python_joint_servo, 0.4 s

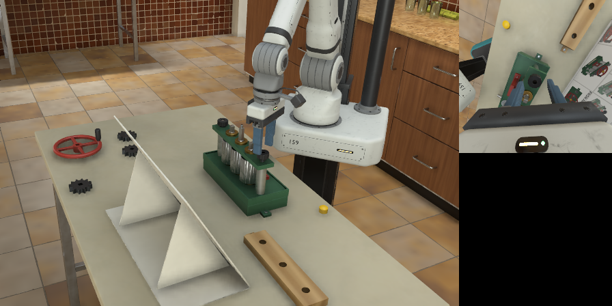R joints 10 12 126 0 42 94, 452 -72 191, 0 0 -100, 97 -25 0, 49. Torso joints 510. Base. Camera 1589 195 776, -84 -26 -47, -32 95 4
arm.servo_j([0.179, 0.214, 2.191, -0.004, 0.735, 1.646])
arm.gripper.move(0.049)
torso.move(0.510)
base.move(0.000, 0.000, 0.000)

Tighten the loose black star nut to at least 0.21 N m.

arm.servo_j([0.178, 0.263, 2.215, -0.005, 0.661, 1.649])
